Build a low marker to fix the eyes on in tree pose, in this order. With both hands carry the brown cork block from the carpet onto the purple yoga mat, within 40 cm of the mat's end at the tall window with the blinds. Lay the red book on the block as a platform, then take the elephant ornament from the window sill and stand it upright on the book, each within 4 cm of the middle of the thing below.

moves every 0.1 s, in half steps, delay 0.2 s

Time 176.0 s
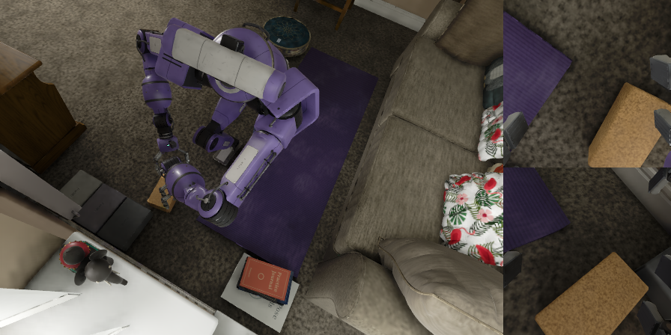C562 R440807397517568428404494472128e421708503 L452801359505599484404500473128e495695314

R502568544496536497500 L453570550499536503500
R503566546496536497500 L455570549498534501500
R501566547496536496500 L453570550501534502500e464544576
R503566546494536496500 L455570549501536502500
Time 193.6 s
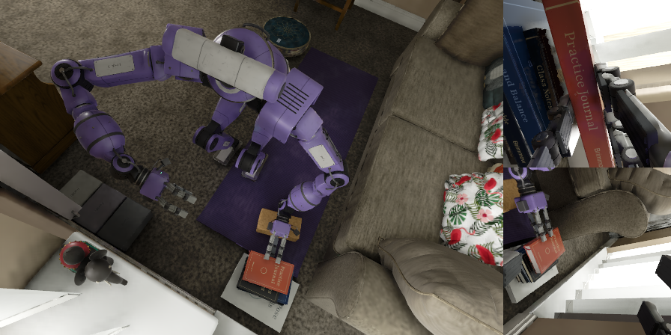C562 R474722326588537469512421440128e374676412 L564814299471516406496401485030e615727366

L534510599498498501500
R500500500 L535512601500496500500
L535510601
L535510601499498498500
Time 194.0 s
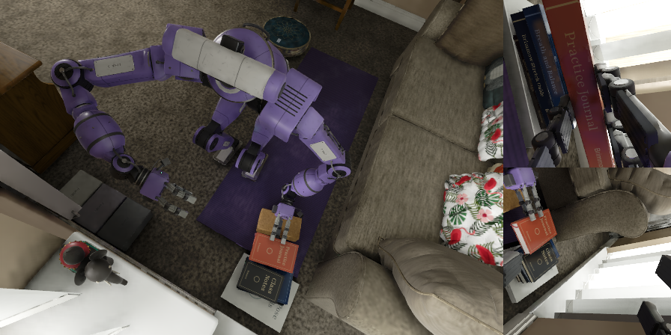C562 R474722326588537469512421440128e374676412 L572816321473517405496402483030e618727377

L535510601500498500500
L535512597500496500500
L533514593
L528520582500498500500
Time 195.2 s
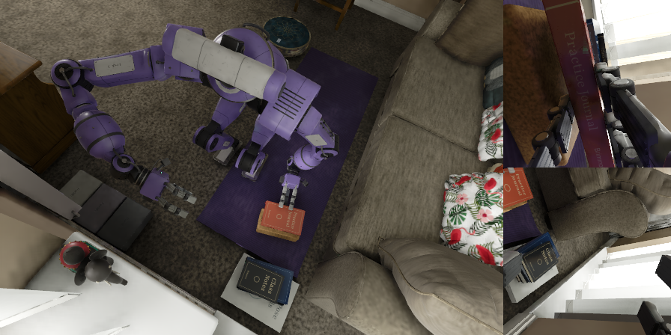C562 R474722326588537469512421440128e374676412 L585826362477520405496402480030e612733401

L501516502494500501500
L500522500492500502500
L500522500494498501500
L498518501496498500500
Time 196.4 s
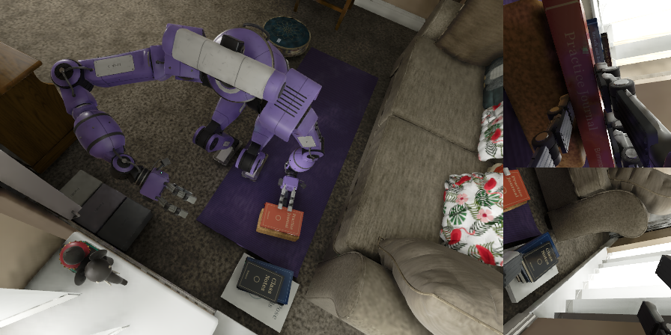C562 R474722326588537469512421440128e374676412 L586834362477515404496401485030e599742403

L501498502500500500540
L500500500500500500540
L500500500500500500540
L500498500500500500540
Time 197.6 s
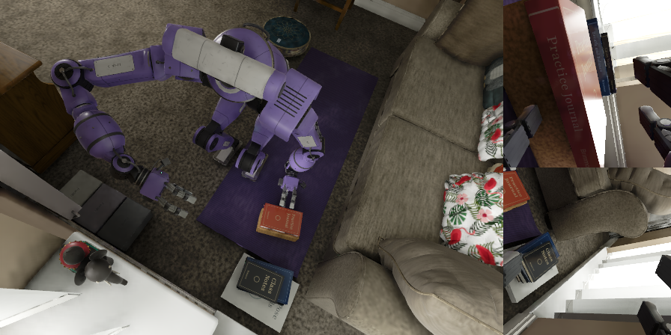C562 R474722326588537469512421440128e374676412 L586833362477515404496401485105e599742403

hold
R497484490498500505476 L501498506
R493466481496502515500 L504496516
R491446473495504522500 L506494526
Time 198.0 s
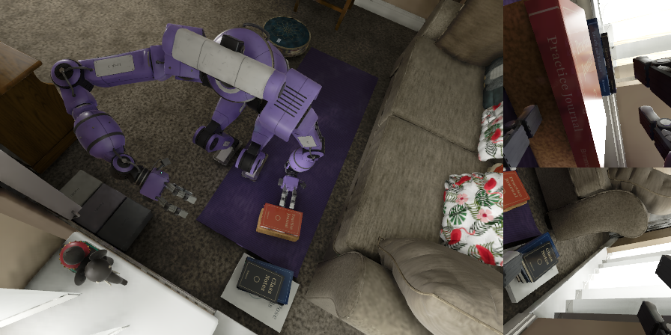C562 R473721325587538469513421440128e374675412 L586833362477515404496401485105e599741403

R488432468495504530500 L507490528
R484422463494504532500 L504482522502500499500
R483418462493506535500 L504470512504500500500
R483418462493506535500 L502462504506500499500
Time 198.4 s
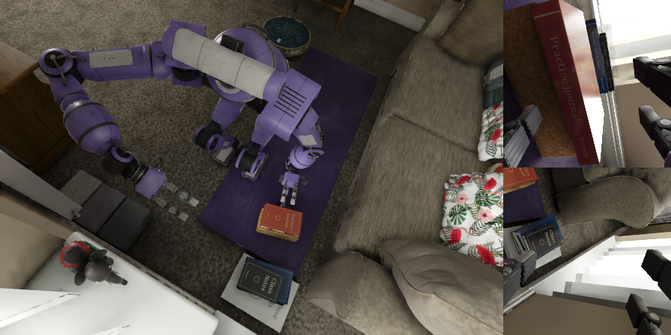C562 R470704317574556464530423443104e374658407 L587830368477517404496401484105e602739406

R485418461493506535500e518422473 L500460500506500499500
R484418459493506535500e522424469 L500460500506502499500
R485416461493504535500e524434468 L502462499504502498500
R483416462493504535500e527438469 L504466503505500497500e535466485
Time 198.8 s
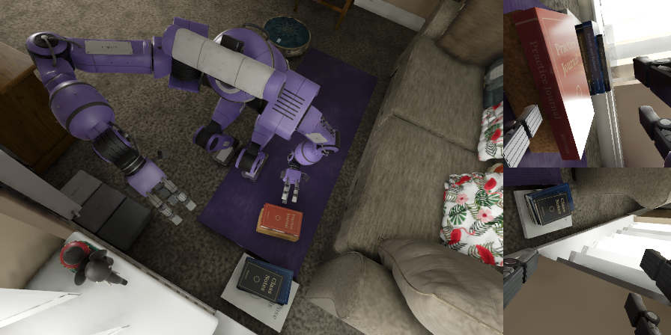C562 R467688309558570458545429446104e378641401 L587822368478522405495402479105e615729403

R483416462492506533500e530448462 L510472506506500499500
R485418461492506533500e529470454 L520486513509502500500
R485418461491506536500e527490446 L525496514513502498500
R482418460491506536500e534492438 L528500520512500496500
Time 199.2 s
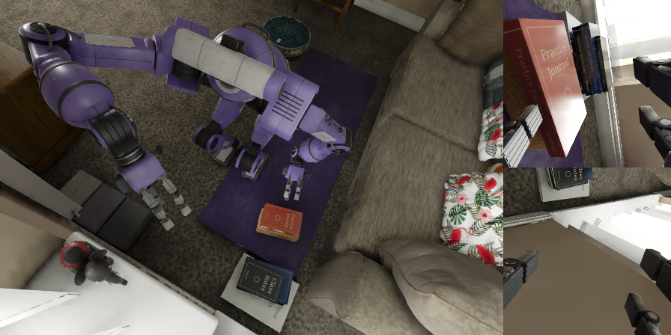C562 R463669301536580452561440447104e384630392 L589816370478528407494404473105e622721401

R483418462493506535500e539484440 L529500519512500496500
R485416461493504535500e546480439 L530502521514500497500
R485416461492504533500e550482439 L529502519514500497500
R485418461492506533500e551472450 L528502520512500496500
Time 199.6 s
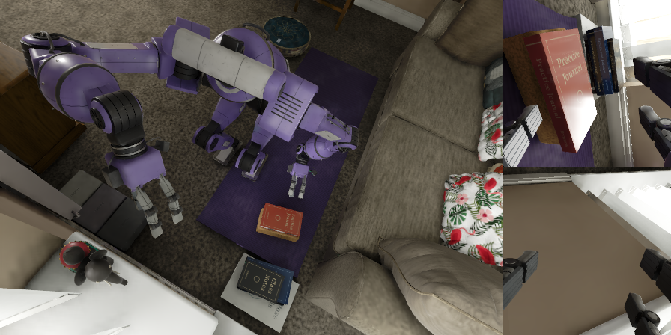C562 R459648291509583445574457448104e393627379 L597816375478539411491408462105e627716400

R485418461491506536500e558468451 L529500519512500496500
R485416461491506536500e560462459 L529500519514500497500
R485420461493506535500 L528502520514500497500
R484422463492504533500 L529500519512500496500
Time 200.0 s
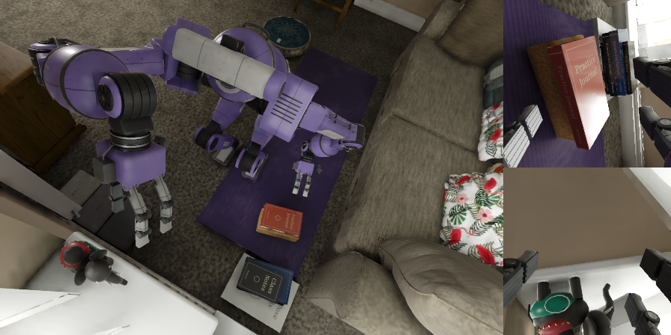C562 R455629282485579441580475446104e405620369 L603817379480549415489413452105e630711399

R486430467493504530500 L524502517510500497500
R489448474494502523500 L520500513508500498500
R493466481495500516500 L513500507506500499500
R496486491497500508500 L506500504
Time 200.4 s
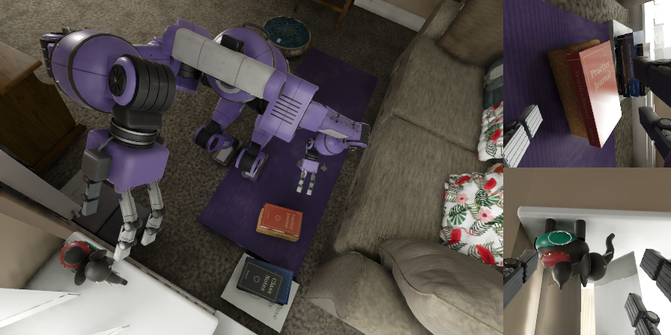C562 R453616276470573438582487444104e417610366 L608817382480555419488416447105e632707398

R498498496
hold
hold
R500500500
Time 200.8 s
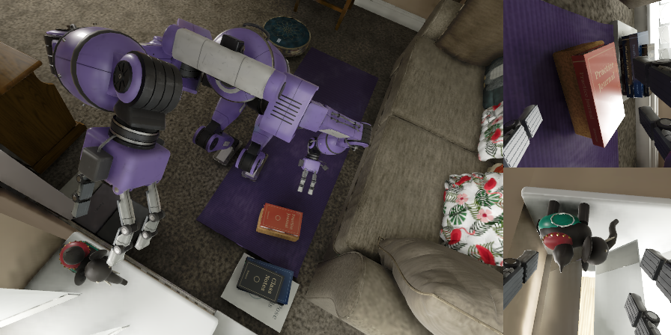C562 R452614275467571438583490445104e418609365 L609817382480556419487417446105e633707397

hold
R496502496
R484506486501498502500
R475510477
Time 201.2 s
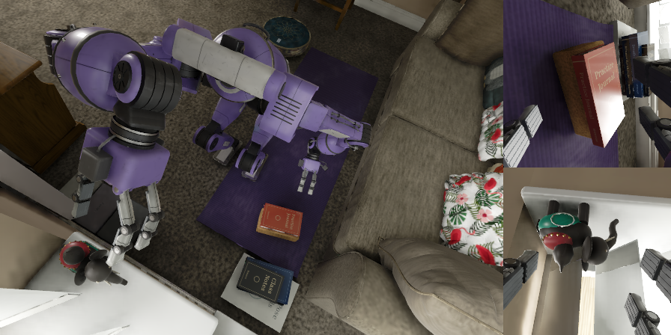C562 R452614275467571438583490445104e418609365 L609817382480556419487417446105e633707397

R472512471500496500500
R478516473
R481520476
R487522478e496526487
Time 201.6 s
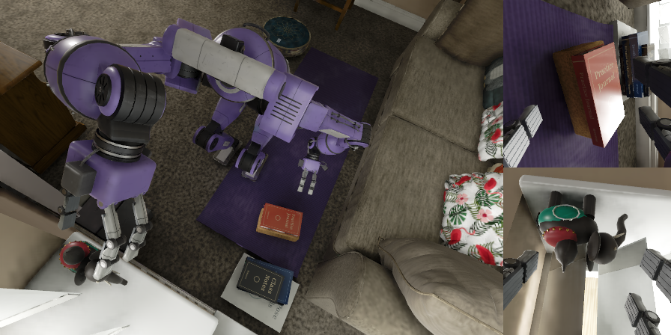C562 R446617269468571437584490446104e417612364 L609817382481556419487417446105e633707397

R490522480e496528484
R491520482e496524488
R493514486e498516492
R496510491e500506496
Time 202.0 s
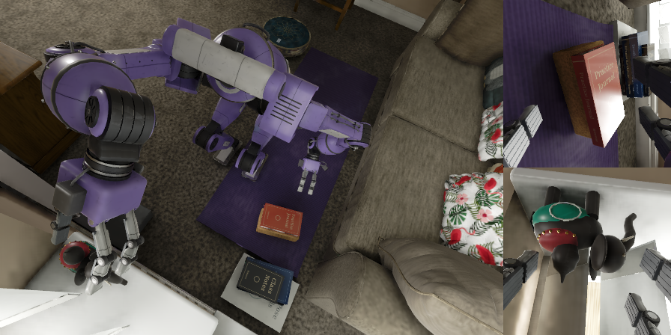C562 R443622264468571437584490446104e416617361 L609817382481556419487417446105e633707397

hold
hold
hold
R500500500500498500460
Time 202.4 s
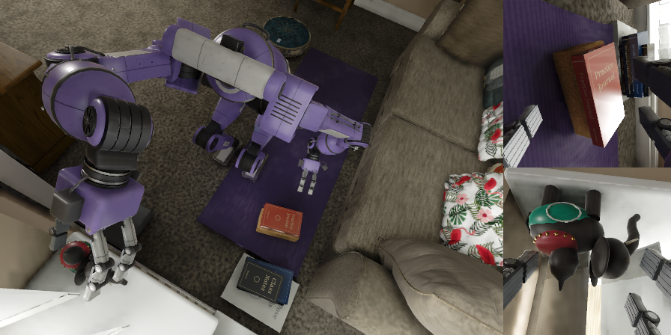C562 R443623264468571437584491446104e416618361 L609817382481556419487417446105e633707397

R500500500500498500460
R500500500500500500460
hold
R500500500500500500460
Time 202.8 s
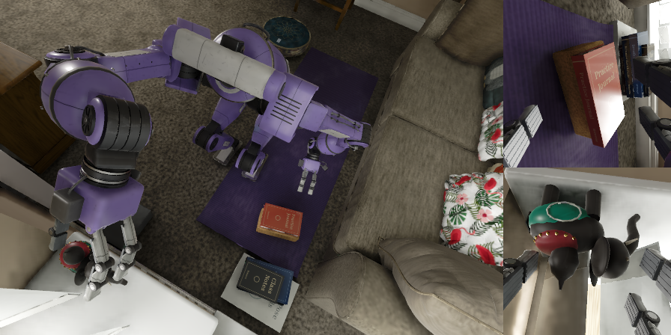C562 R443623264468571437584490447097e416618361 L609817382481556419487417446105e633707397

R500500500500500500460
R500500500500500500490
R500500500500500500490
R500500500500500500490
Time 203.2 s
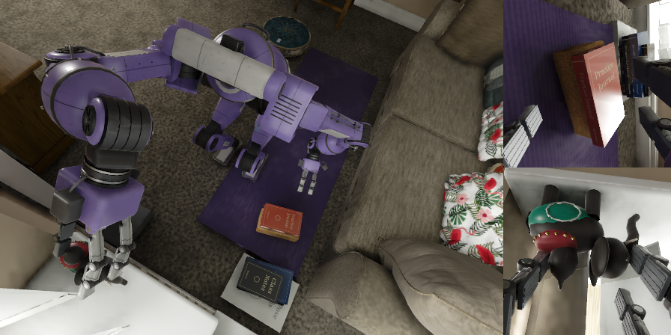C562 R443623264468571437584490447082e416618361 L609817382481556419487417446105e633707397

hold
hold
hold
hold
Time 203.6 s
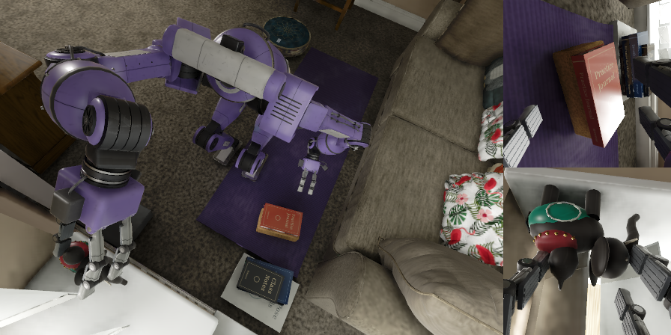C562 R443623264468571437584490447082e416618361 L609817382481556419487417446105e633707397

R503484505
R508470516
R527472545
R541488573
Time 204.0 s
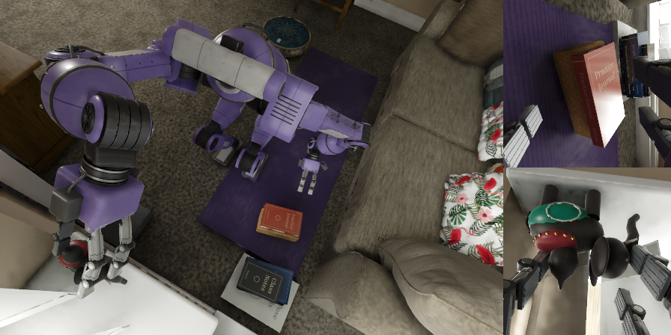C562 R444620265468571437584490447082e416616362 L609817382481556419487417446105e633707397

R549502585500498500500
R553514583500494500500
R557540565503486501500
R559566547503478501500
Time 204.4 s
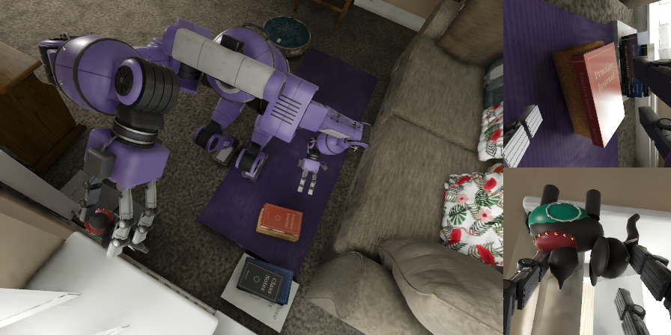C562 R454620282470570435586490449082e412615366 L609817382480556419487417446105e633707397

R559582533502474499500
R560584531502472499500
R560584531502472499500
R559584529502472499500
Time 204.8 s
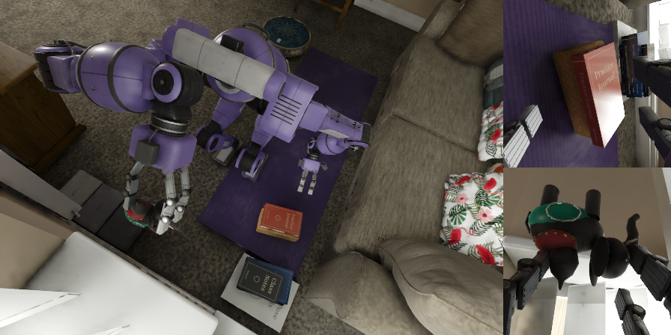C562 R469638292484570430594491469082e407622366 L609817382480556419487417446105e633707397

R559584529502472499500
R559582529502472499500
R559582529502472499500e493538490
R560582531502470499500
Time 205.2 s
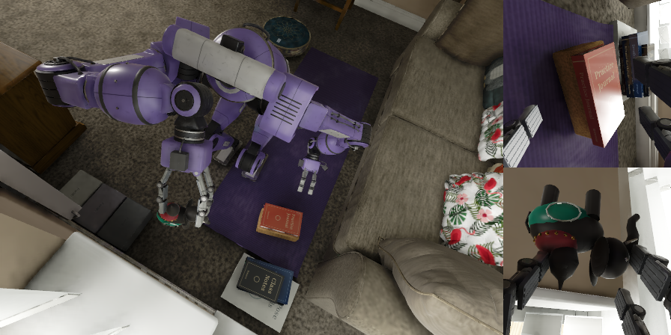C562 R481655298497570429599491487082e404632364 L609817382481556419487417446105e633707397

R560582531500470500500
R559582529500472500500
R559582529502472499500
R558582531503472501500
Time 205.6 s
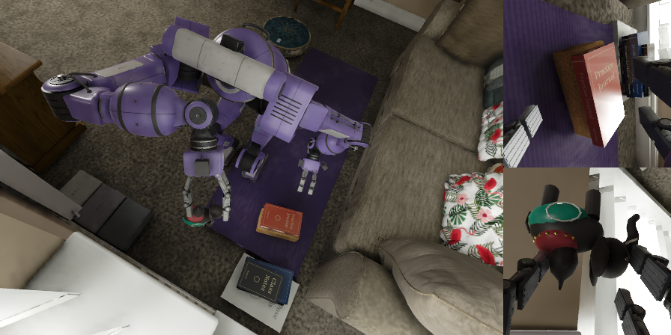C562 R494674304513570430599491509082e404642360 L609817382481556419487417446105e633707397

R558582531500472500500
R560582531500472500500
R558582531502472499500
R557582530502472499500e518554487
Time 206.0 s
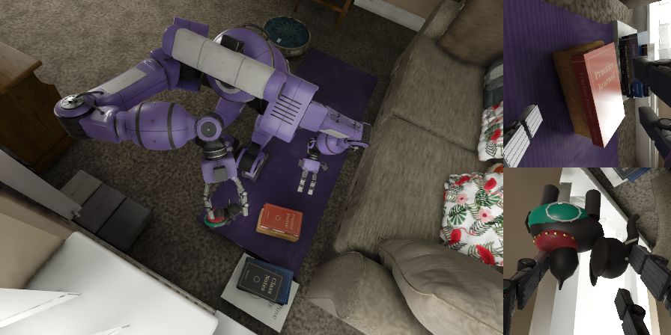C562 R507692311527571435595491530082e407655356 L609817382481556419487417446105e633707397

R557580530500472500500
R558580531500470500500
R557582530500472500500
R557582530500472500500
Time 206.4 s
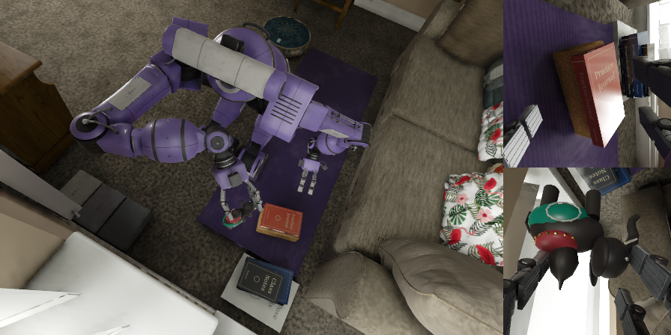C562 R521711318541571442586491550082e411668353 L609817382480556419487417446105e633707397

R558582531500472500500
R557582530502472499500
R557582530503472501500
R557582530501472502500e536542491
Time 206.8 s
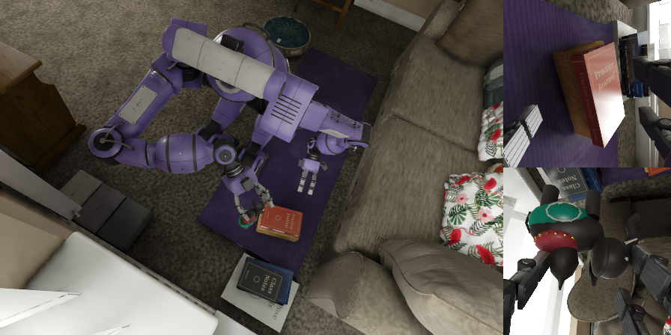C562 R535732325554571454572490569082e417682351 L609817382481556419487417446105e633707397

R557582530500472500500e537540493
R555584529500472500500e538540495
R555582529500472500500e542536495
R557582530500472500500e547532492
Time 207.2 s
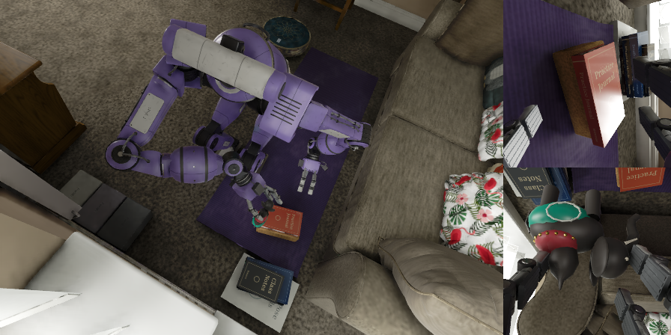C562 R547748331561571465557490582082e425692350 L609817382481556419487417446105e633707397

R556582528500472500500
R556582528501472502500
R556582528501472502500
R555582529500474500500
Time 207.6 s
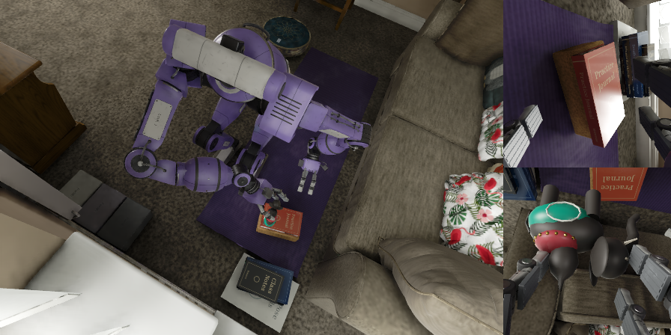C562 R560766338568571480537490592082e437699348 L609817382481556419487417446105e633707397

R555582529500474500500
R554580527501474502500
R546580522499476503500
R538580517498480501500
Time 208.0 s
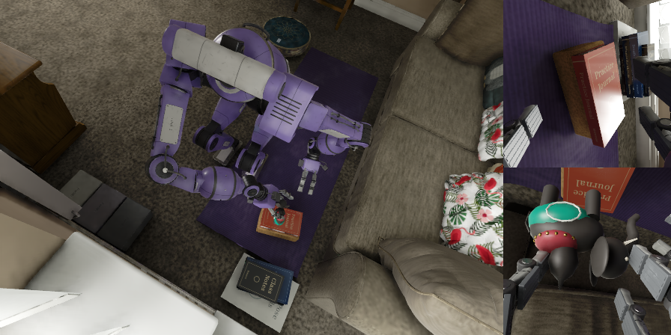C562 R573785346571571495517489598082e455702346 L609817382481556419487417446105e633707397

R522576509
R509568500501496502500
R501556497
R497540495
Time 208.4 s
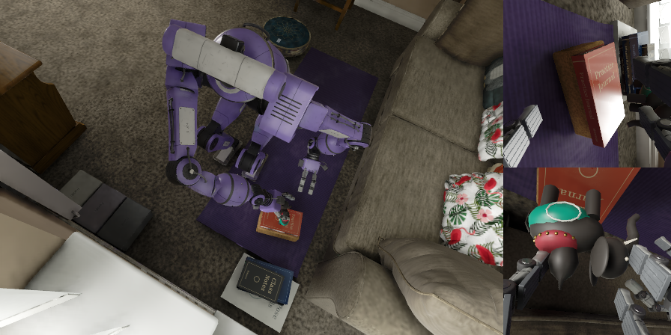C562 R579802349571571503507489599082e469705347 L609817382481556419487417446105e633707397

R496520497498502501500
hold
hold
hold
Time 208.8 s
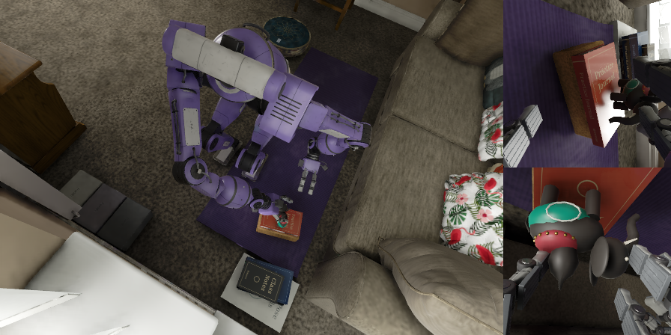C562 R578807348570571502507490599082e471708349 L609817382481556419487417446105e633707397

R500500500
R502504499
R502508499
R502510499
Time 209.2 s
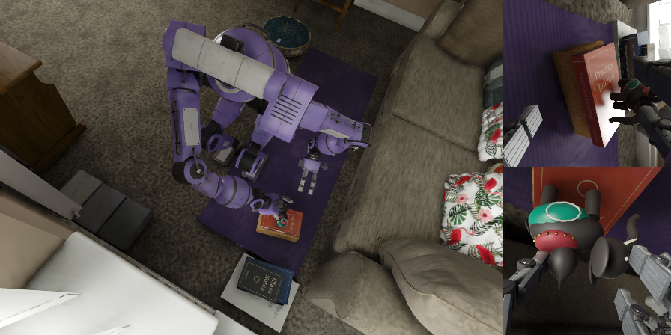C562 R579808348570571502508490599082e472708349 L609817382481556419487417446105e633707397

R502510499
R503510501
R500510500
R500508500
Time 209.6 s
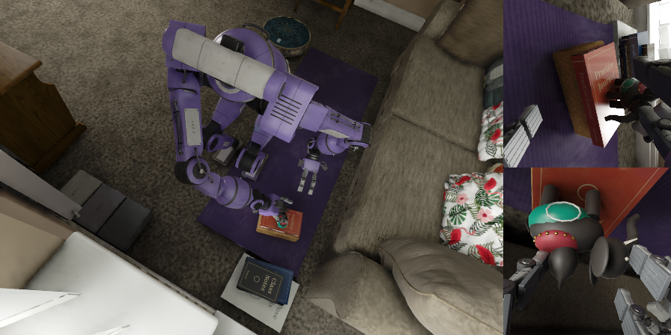C562 R579810348570571502507490599082e473709350 L609817382481556419487417446105e633707397

hold
R500500500500500500500
hold
R500500500
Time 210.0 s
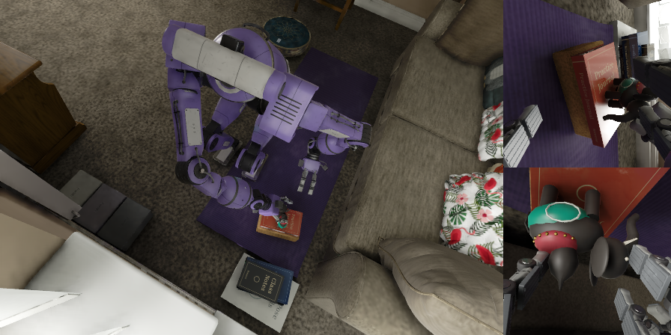C562 R579810348571571502507490599081e474709350 L609817382481556419487417446105e633707397

hold
hold
hold
R500502500500500500530
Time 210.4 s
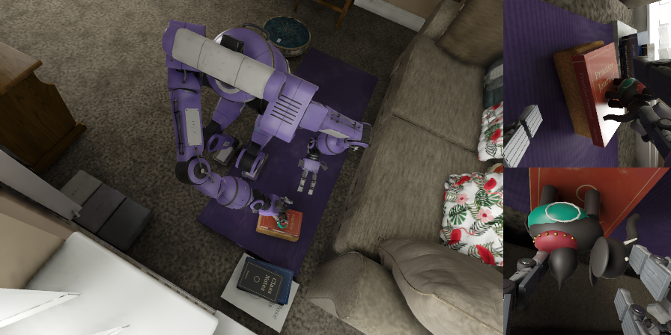C562 R579810348571571502507490599081e474709350 L609817382481556419487417446105e633707397

hold
hold
R499500498498500501500
hold
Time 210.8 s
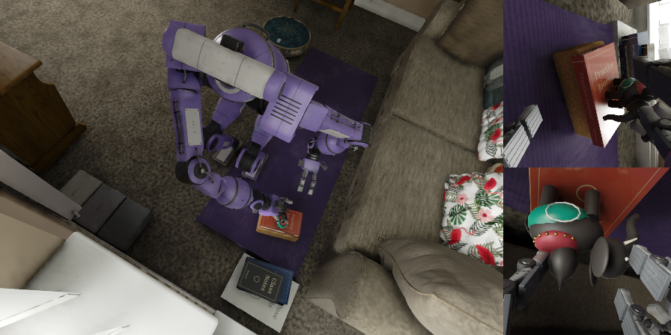C562 R579811348571571502507490599082e474709350 L609817382481556419487417446105e633707397

R500500500
hold
R500500500
hold
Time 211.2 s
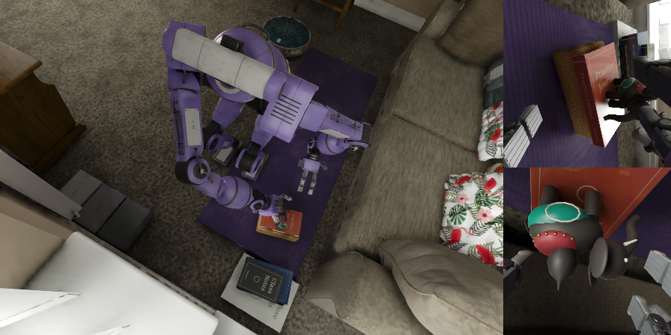C562 R579811348570571502507490599112e473710350 L609817382481556419487417446105e633707397

hold
hold
hold
R497498499
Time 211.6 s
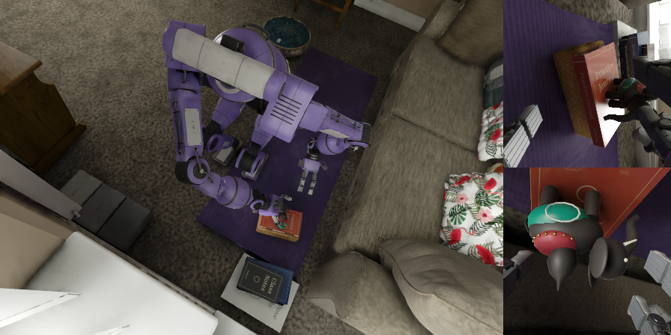C562 R579811348571571502507490599112e473710350 L609817382481556419487417446105e633707397

R488488499
R477474498
R467460501
R462448501
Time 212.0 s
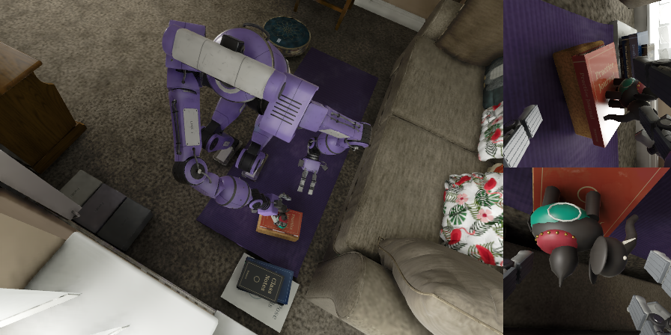C562 R576808348570571501508490599112e469708349 L609817382480556419487417446105e633707397

R470430499
R479414499
R485406501
R480406501
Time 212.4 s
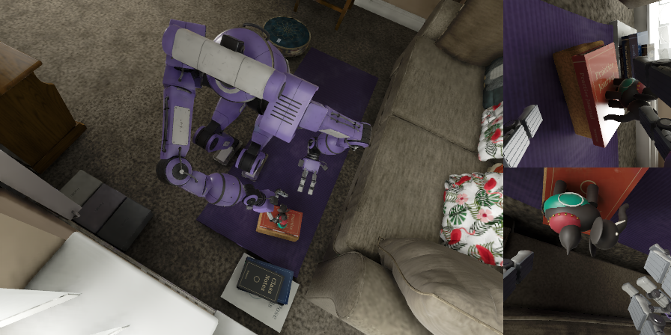C562 R569792348570571501508491599112e457700345 L609817382480556419487417446105e633707397

R465412497
R446424495
R429444493
R415464491
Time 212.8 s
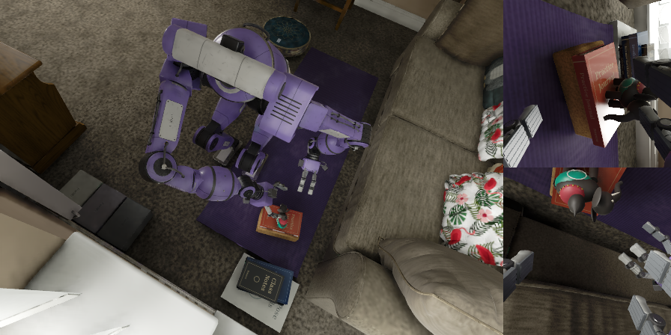C562 R559771347570571501508491599112e446686341 L609817382480556419487417446105e633707397

R405478489
R405486489
R411490491
R420490491
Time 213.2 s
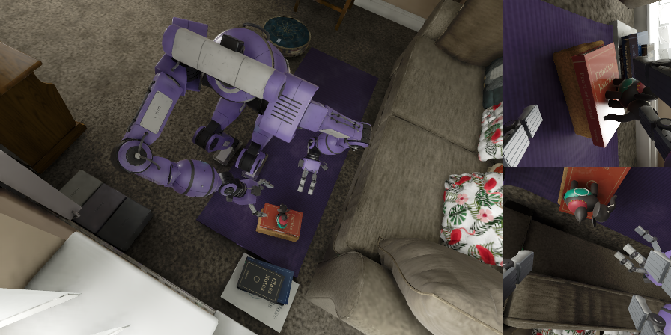C562 R539766345571571501508491599112e429673343 L609817382480556419487417446105e633707397

R440492492
R462496495
R481500498
hold
